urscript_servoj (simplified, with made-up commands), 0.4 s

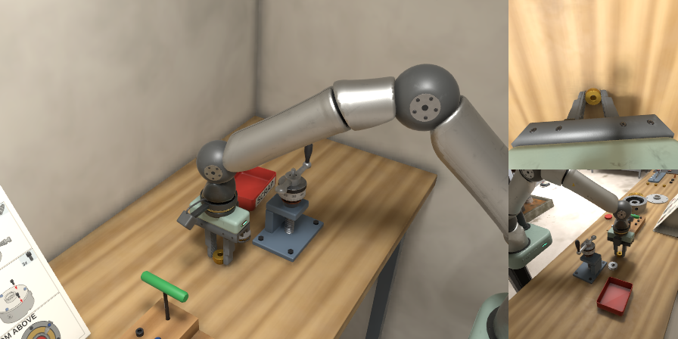R joints -10 41 11 82 -9 57 -68, 615 170 18, 1 0 -100, 100 1 1, 29. Torso joints 452. Camera 146 790 747, 44 -70 -56, -84 -55 2
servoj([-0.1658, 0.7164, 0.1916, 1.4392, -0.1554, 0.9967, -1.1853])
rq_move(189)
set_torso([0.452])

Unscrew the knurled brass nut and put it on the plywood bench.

servoj([-0.1659, 0.7155, 0.1918, 1.4401, -0.1557, 0.9962, -1.1850])
rq_move(149)
